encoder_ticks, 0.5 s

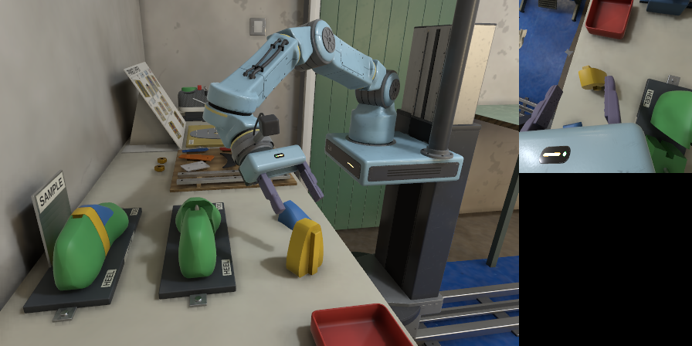R joints -36 67 18 49 -124 -66 -76, 514 600 935, -32 69 -65, 91 42 1, 68. Torso joints 517. Camera 622 1050 1162, -15 -92 -36, -99 16 1
1643,2807,2251,2607,641,1302,1179,68,517

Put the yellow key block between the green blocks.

1626,2852,2248,2598,645,1329,1137,68,518
